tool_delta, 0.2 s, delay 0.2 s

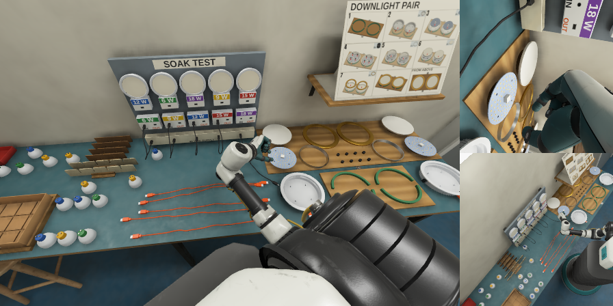R 159 584 480, 81 59 4, -8 5 100, 13, tips 15 27 124, 15 67 125, 7 43 74, -10 40 66, -21 39 59. Base. Head -36 50. Camera 717, 0 77 64, 100 0 0

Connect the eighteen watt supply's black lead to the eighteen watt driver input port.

R500473517526498522499t500499500i500500500m500500500r500500500l500500500 B500500500
